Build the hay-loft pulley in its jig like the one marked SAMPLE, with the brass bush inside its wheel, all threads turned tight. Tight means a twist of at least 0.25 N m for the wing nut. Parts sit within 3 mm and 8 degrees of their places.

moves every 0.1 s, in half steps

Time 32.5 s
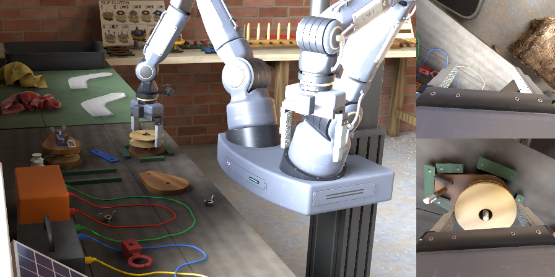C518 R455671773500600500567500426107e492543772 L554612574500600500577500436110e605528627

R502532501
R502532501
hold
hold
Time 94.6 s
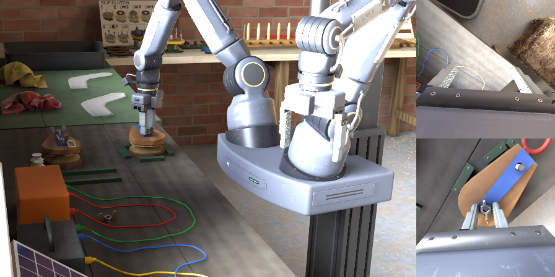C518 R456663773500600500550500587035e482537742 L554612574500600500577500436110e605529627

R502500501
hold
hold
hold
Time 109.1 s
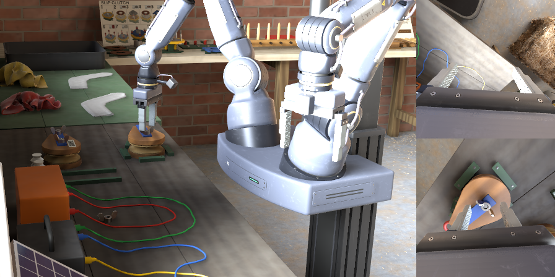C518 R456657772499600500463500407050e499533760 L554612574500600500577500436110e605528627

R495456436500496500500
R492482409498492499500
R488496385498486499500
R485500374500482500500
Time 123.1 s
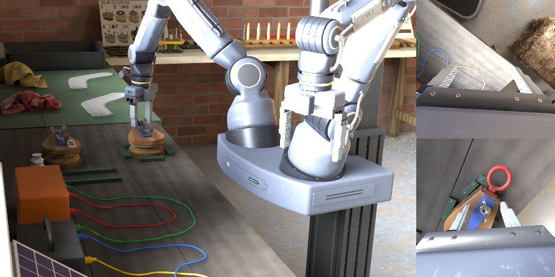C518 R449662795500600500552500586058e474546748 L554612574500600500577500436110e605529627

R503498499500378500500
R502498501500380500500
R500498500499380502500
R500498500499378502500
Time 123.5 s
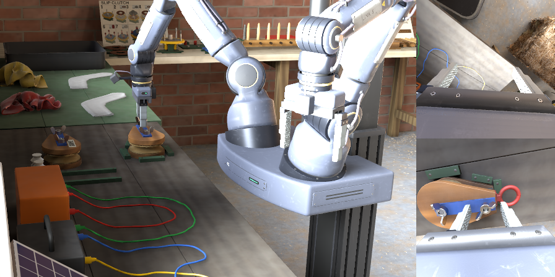C518 R449662795500600500465500594058e479543755 L554612574500600500577500436110e605529627

R503498499500380500500
R503498499500380500500
R502500501500380500500
R500500500500380500500
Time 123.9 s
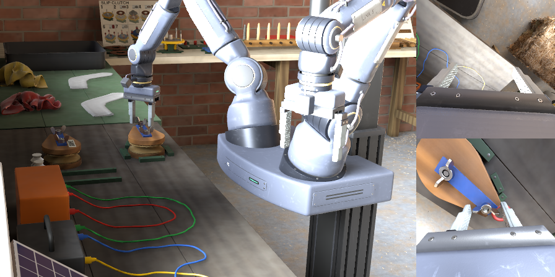C518 R450662795500600500405500531058e484542760 L554612574500600500577500436110e605529627

R500498500500380500500
R502498501500380500500
R502498501500380500500
R501498498500380500500
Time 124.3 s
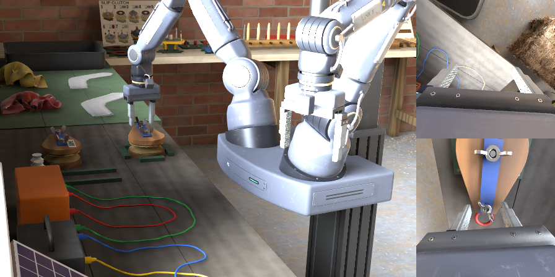C518 R449662795500600500416500445058e488542765 L554612574500600500577500436110e605529627

R501500498500380500500
R503500499500380500500e519502526
R502498501500380500500
R502498501500378500500
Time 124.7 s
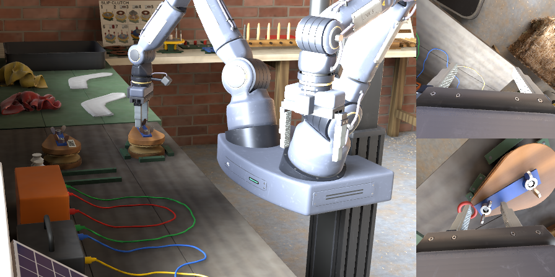C518 R449662795500600500491500400058e492542770 L554612574500600500577500436110e605529627

R500500500500380500500
R501498498500382500500
R503498499500380500500
R503498499500380500500
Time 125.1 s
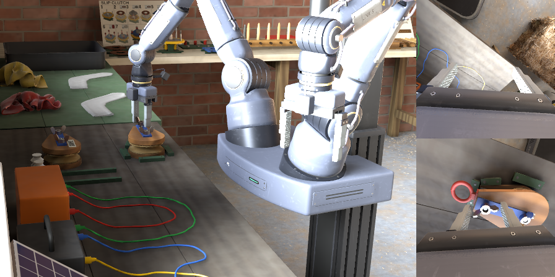C518 R449662795500600500572500430058e494543773 L554612574500600500577500436110e605529627

R502500501500378500500
R500500500500378500500
R500500500500378500500
R501498498500380500500
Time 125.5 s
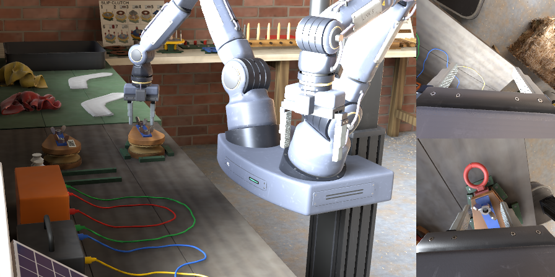C518 R449662795500600500599500513058e497544777 L554612574500600500577500436110e605529627

R503498499500378500500
R503500499500388500460
R502500501500428500460
R500498500500474500460
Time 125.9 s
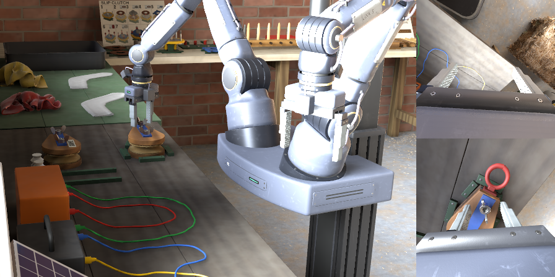C518 R449662795500600500564500577058e499545780 L554612574500600500577500436110e605529627

hold
R501498498500500500460
R501498498500500500465
hold
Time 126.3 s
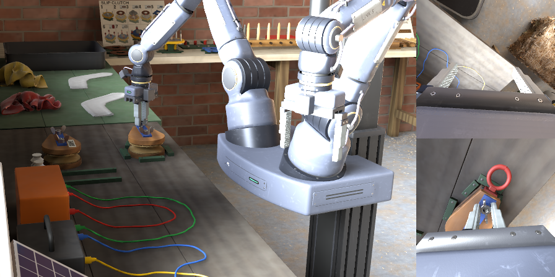C518 R449662795500600500562500578020e499545780 L554612574500600500577500436110e605529627

hold
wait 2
R502500501500550500500
R502500501500600500500
R502500501500618500500
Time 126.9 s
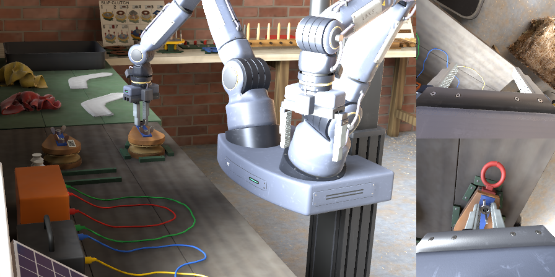C518 R449662795500600500585500552020e498545779 L554612574500600500577500436110e605529627

R502500501500622500500
R502500501500620500500e491494488
R502500501500620500500
R502500501500622500500
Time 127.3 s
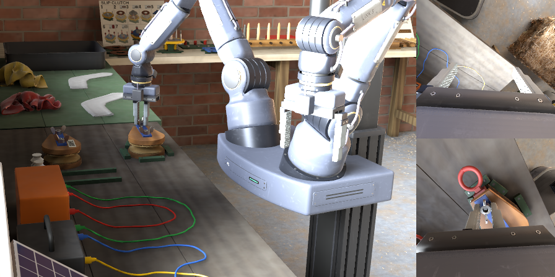C518 R449662795500600500593500465020e496543775 L554612574500600500577500436110e605528627

R503500499500620500500
R503500499500622500500
R503500499500620500500
R503500499500618500500
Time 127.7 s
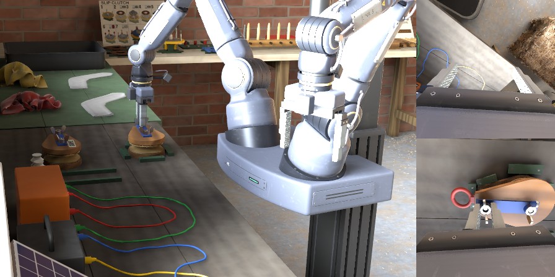C518 R449662795500600500530500405020e492542771 L554612574500600500577500436110e605528627

R503500499500620500500
R503500499500622500500
R503500499500620500500
R503500499500622500500
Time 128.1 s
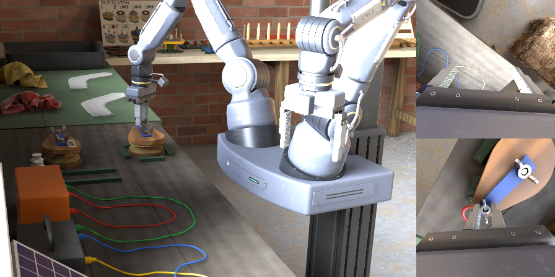C518 R449662795500600500446500416020e489542767 L554612574500600500577500436110e605528627

R503500499500622500500
R503500499498618499500
R503500499498620499500e486502484
R503500499500622500500
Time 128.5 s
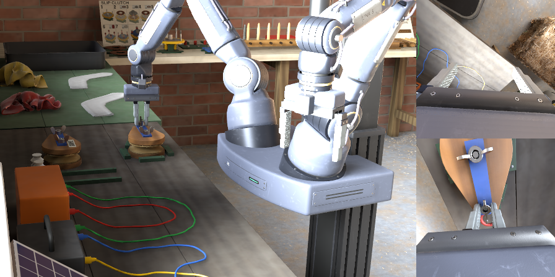C518 R449662795500600500400500491020e486542763 L554612574500600500577500436110e605529627

R503500499500620500500
R503500499500620500500
R503500499500620500500
R503500499500622500500
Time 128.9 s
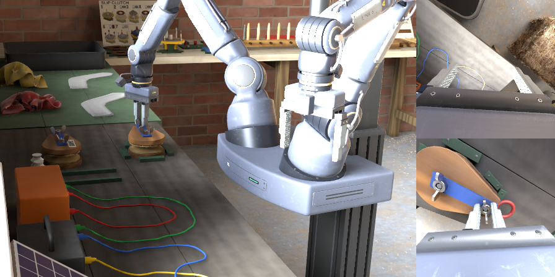C518 R449662795500600500423500564020e482543758 L554612574500600500577500436110e605529627

R503500499500620500500
R503500499500618500500
R503500499500620500500
R503500499500622500500e476510474
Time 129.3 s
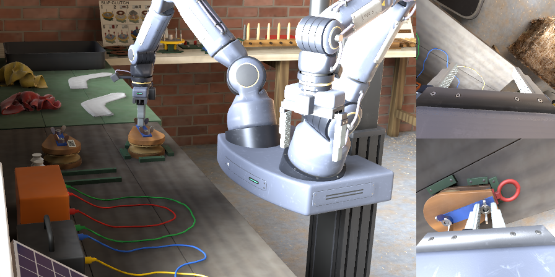C518 R449662795500600500513500599020e476544751 L554612574500600500577500436110e605529627

R502498501500614500538
R502498501500570500500
hold
R502498501500504500500
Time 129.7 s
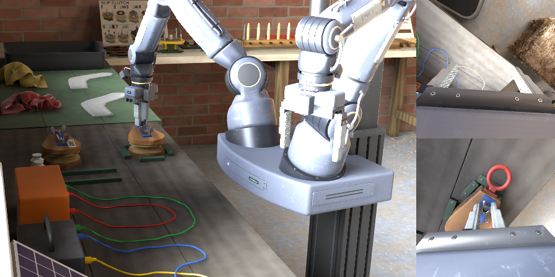C518 R449662795500600500562500578020e473546748 L554612574500600500577500436110e605528627

hold
R503500499
hold
hold
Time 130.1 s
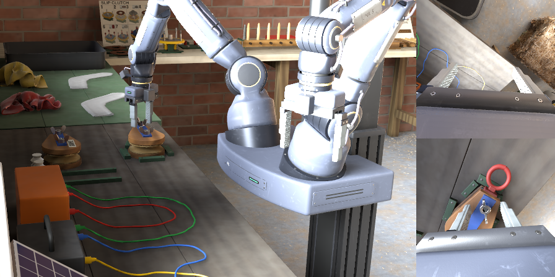C518 R449662795500600500563500578058e473546748 L554612574500600500577500436110e605528627

hold
hold
R502498501500450500500
R502498501500400500500
R502498501500380500500
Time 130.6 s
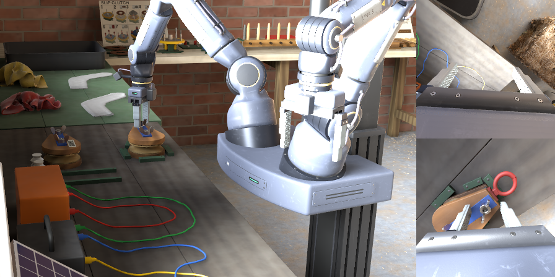C518 R449662795500600500520500598058e475545751 L554612574500600500577500436110e605528627

R501498498500380500500
R501498498500380500500
R502498501500380500500
R502500501500378500500
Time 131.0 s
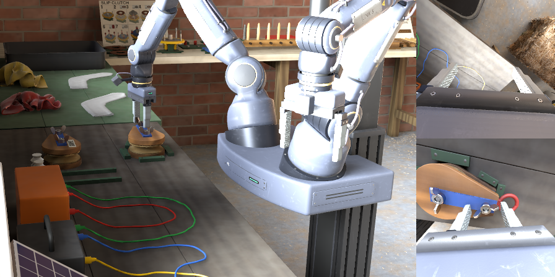C518 R449662795500600500436500577058e480543757 L554612574500600500577500436110e605528627

R502498501500380500500
R501498498498380499500
R501498498498378499500
R502500501500380500500
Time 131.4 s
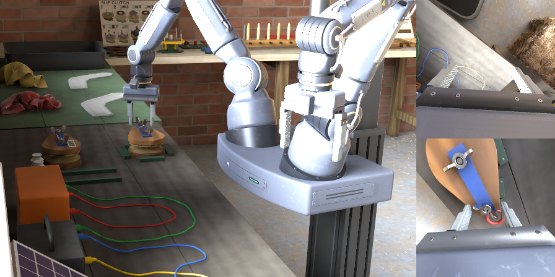C518 R449662795500600500400500497058e485542762 L554612574500600500577500436110e605528627

R502500501499382502500
R503498499500380500500
R502498501500380500500
R501498498500378500500
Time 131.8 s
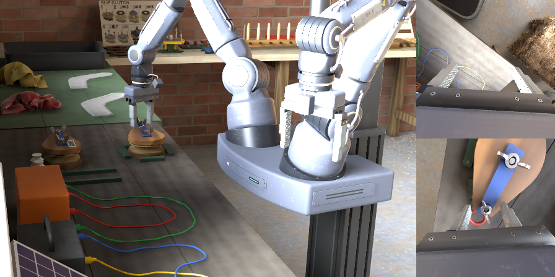C518 R449662795500600500439500420058e488542766 L554612574500600500577500436110e605528627

R500498500500378500500
R503500499500380500500
R502500501500382500500
R500498500500380500500
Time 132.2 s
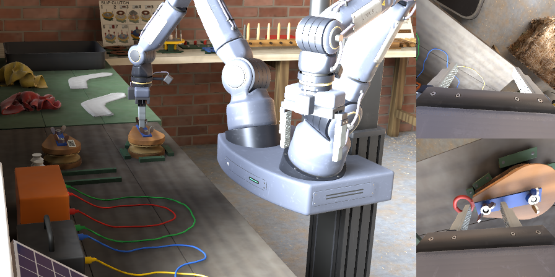C518 R449662795500600500524500403058e492542771 L554612574500600500577500436110e605528627

R500498500500378500500
R503500499500380500500
R503500499500380500500e519506523
R503498499500378500500
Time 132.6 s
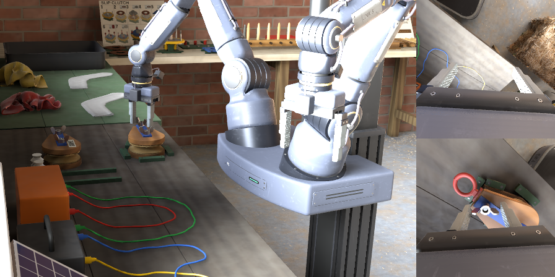C518 R449662795500600500591500458058e495543775 L554612574500600500577500436110e605528627

R502498501500378500500
R501500498500380500500
R501500498500378500500
R501498498500380500500
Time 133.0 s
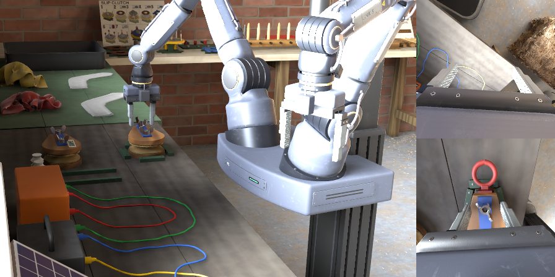C518 R449662795500600500589500545058e498545779 L554612574500600500577500436110e605528627

R500498500500386500460
R502498501499428502460
R502500501499476502460
hold
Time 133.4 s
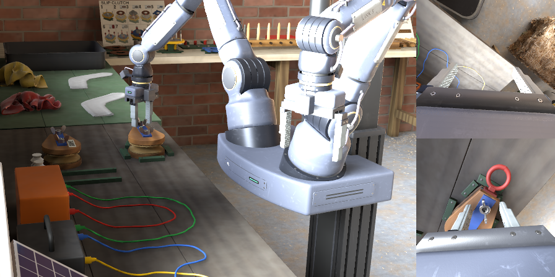C518 R449662795500600500562500578047e500545781 L554612574500600500577500436110e605528627

R501498498500500500460
R501498498500500500460
hold
hold
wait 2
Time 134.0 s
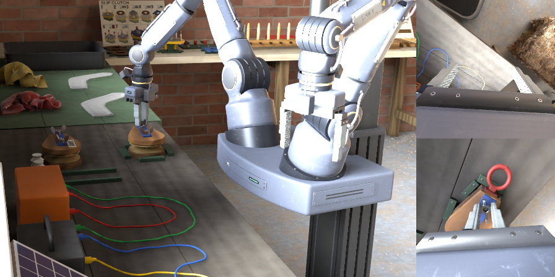C518 R449662795500600500562500578020e500545781 L554612574500600500577500436110e605528627

R502500501500550500500
R502500501500600500500
R502500501501620498500
R502500501501622498500
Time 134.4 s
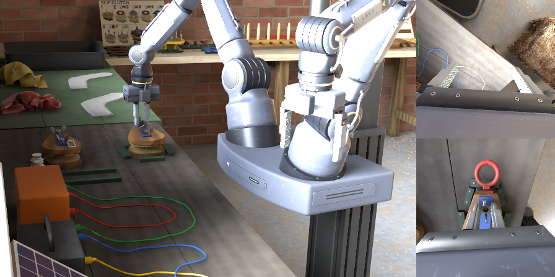C518 R449662795500600500595500531020e498544778 L554612574500600500577500436110e605528627

R502500501500620500500
R503500502500622500500
R503500502500620500500
R503500502500622500500
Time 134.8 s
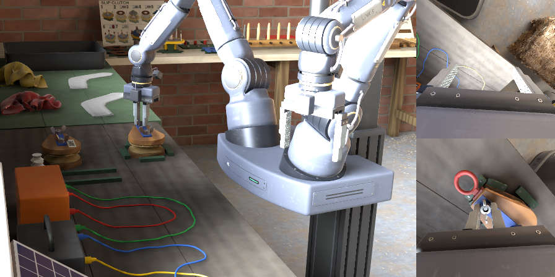C518 R449662795500600500583500445020e494543774 L554612574500600500577500436110e605529627

R503500502500620500500
R504500500500620500500e488498488
R504500500500618500500
R504500500498620499500
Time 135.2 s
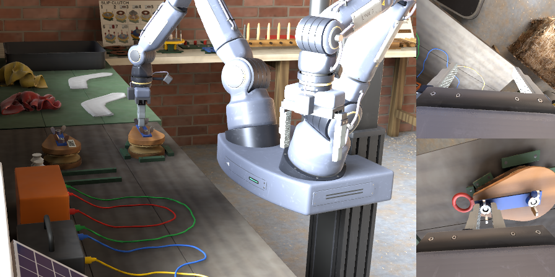C518 R449662795499600500509500400020e492542771 L554612574500600500577500436110e605528627

R504500500498620499500
R504500500498618499500
R504498500498620499500
R504498500500620500500
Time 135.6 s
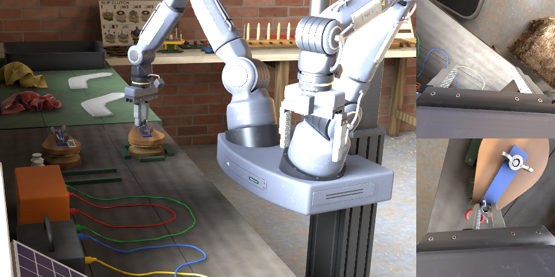C518 R449663795500600500429500430020e488542767 L554612574500600500577500436110e605528627

R504498500500624500500
R503498499498620499500
R503500499498622499500
R503498499500620500500
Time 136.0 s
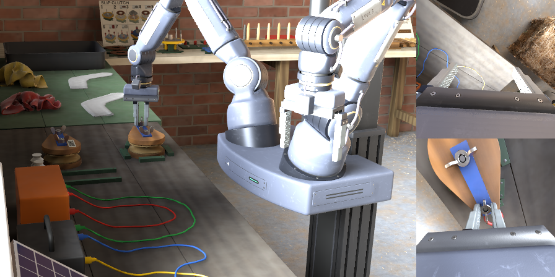C518 R449663795500600500401500513020e484542762 L554612574500600500577500436110e605528627

R503498499500622500500
R503498499500620500500e485504479
R503498499500622500500
R503498499500620500500
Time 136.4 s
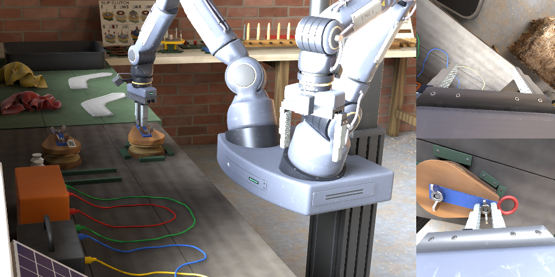C518 R449663795500600500449500586020e481543757 L554612574500600500577500436110e605529627

R503498499500620500500
R503498499500620500500
R502498501500622500500
R502498501500612500538
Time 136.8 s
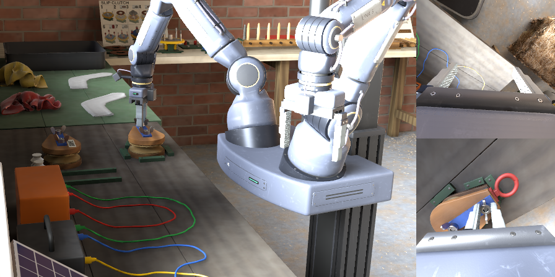C518 R449663795500600500536500593020e475545750 L553612574500600500577500436110e605529627

R502498501500568500500
R502498501500524500500
hold
hold
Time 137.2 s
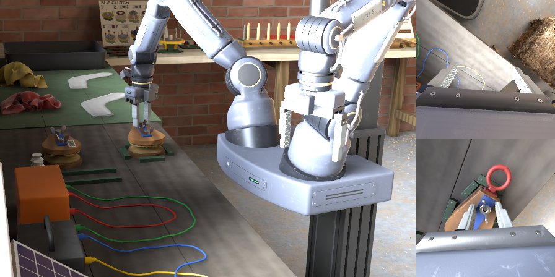C518 R449663795500600500562500578045e473546747 L554612574500600500577500436110e605529627

hold
hold
hold
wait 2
R503500499500452500500
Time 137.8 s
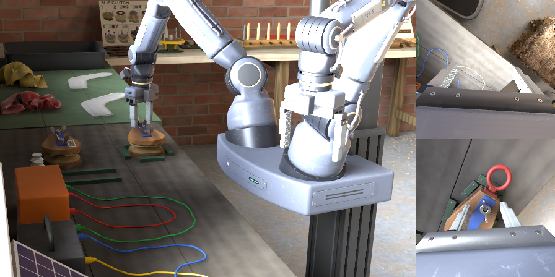C518 R449663795500600500562500578058e473546747 L554612574500600500577500436110e605529627

R503500499500402500500
R502498501500382500500
R502498501500378500500
R500498500500378500500
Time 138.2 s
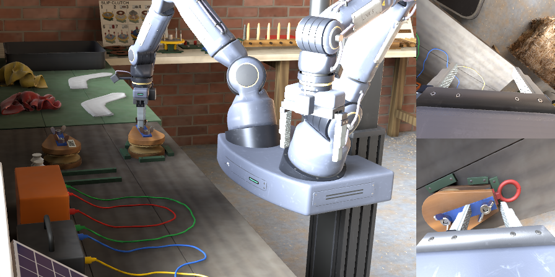C518 R449663795500600500487500599058e478544753 L554612574500600500577500436110e605529627

R502498501500378500500
R502498501500380500500
R503498499500382500500
R501498498500378500500
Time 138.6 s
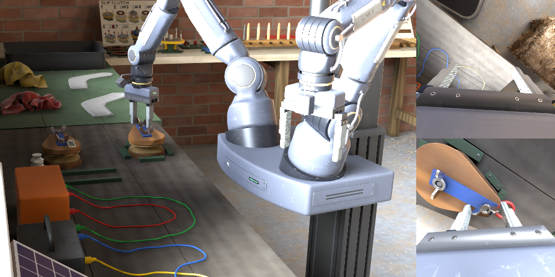C518 R449663795500600500415500552058e482543759 L554612574500600500577500436110e605529627

R501500498500378500500
R502498501500378500500
R502498501500378500500
R500498500498380499500e521500527
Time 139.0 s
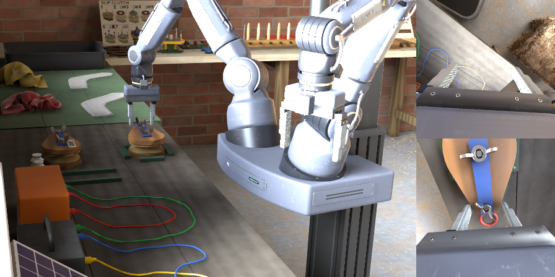C518 R449663795500600500407500464058e486542764 L554612574500600500577500436110e605529627

R501500498500382500500
R502500501500378500500
R503498499500380500500
R503498499500382500500
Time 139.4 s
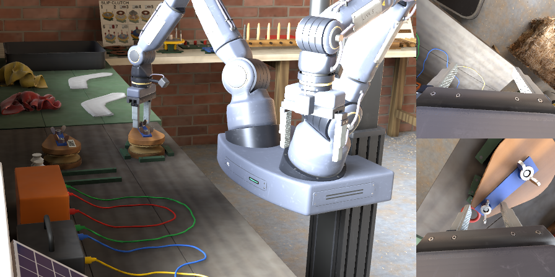C518 R449663795500600500468500405058e490542769 L554612574500600500577500436110e605529627

R501500498500378500500
R500500500500378500500
R502498501500378500500
R503498499500382500500
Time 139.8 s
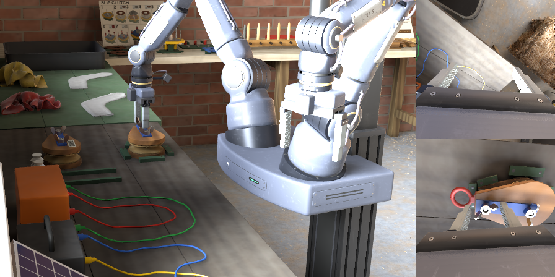C518 R449663795500600500554500416058e493543773 L554612574500600500577500436110e605529627

R501498498500378500500
R501500498500382500500
R502500501500380500500
R502500501500380500500
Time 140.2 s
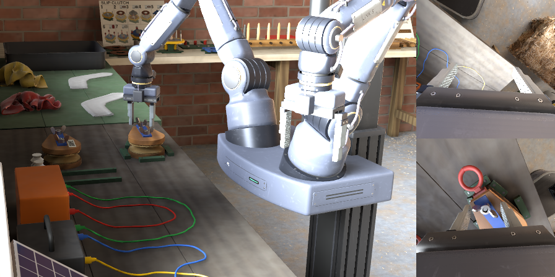C518 R449663795500600500600500491058e496544777 L554612574500600500577500436110e605529627

R500498500500380500500
R501498498500378500500
R503498499500388500460e519508523
R503498499500430500460
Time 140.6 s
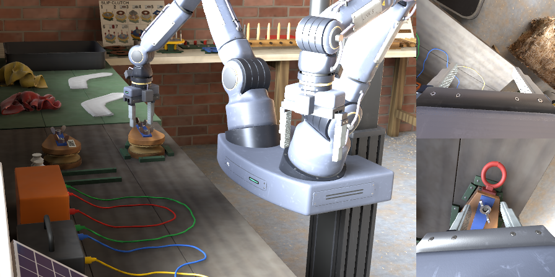C518 R449663795500600500571500571058e499545781 L554612574500600500577500436110e605529627

R502500501499474502460
hold
R500498500500500500460
R500498500500502500460
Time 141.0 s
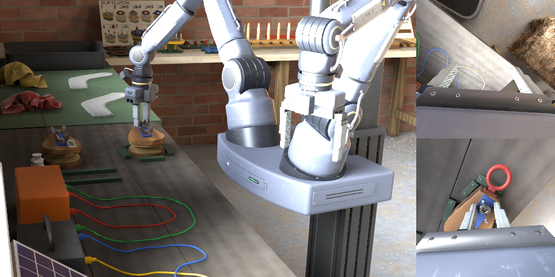C518 R449663795500600500562500578025e500546782 L554612574500600500577500436110e605528627

hold
hold
hold
hold
R502500501500550500500
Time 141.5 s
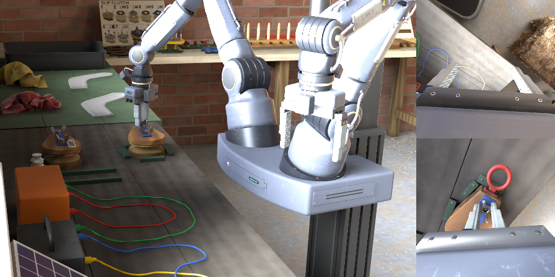C518 R449663795500600500566500575020e500546782 L554612574500600500577500436110e605528627

R502500501500600500500
R502500501500618500500
R502500501500620500500
R502500501500622500500
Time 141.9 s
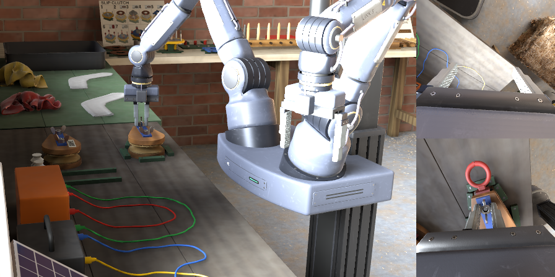C518 R449663795500600500600500498020e497544778 L554612574500600500577500436110e605528627

R502500501500622500500
R503500502500622500500
R503500502500622500500
R504500500500622500500
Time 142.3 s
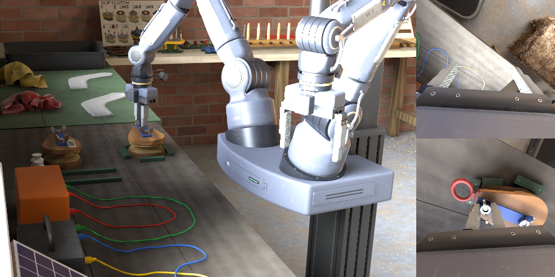C518 R449663795500600500561500421020e494543774 L554612574500600500577500436110e605528627

R504500500500622500500
R504500500500622500500
R504500500498622499500
R504500500498622499500
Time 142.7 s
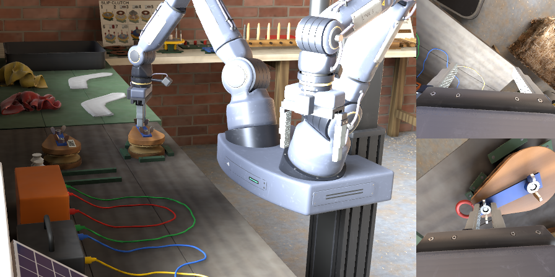C518 R449663795499600500476500403020e491542770 L554612574500600500577500436110e605528627

R504500500498620499500
R503500499498622499500e486500484
R503500499498622499500
R503500499500620500500
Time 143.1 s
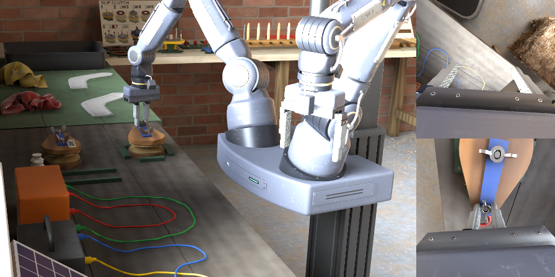C518 R449663795500600500415500448020e487542766 L554612574500600500577500436110e605528627

R503500499500622500500
R503500499500622500500
R503500499500622500500
R503500499500622500500
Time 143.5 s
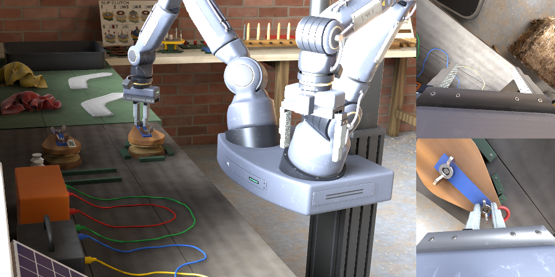C518 R449663795500600500411500545020e483542761 L554612574500600500577500436110e605528627

R503500499500618500500
R503500499500620500500e482506480
R503500499500620500500
R503500499500620500500
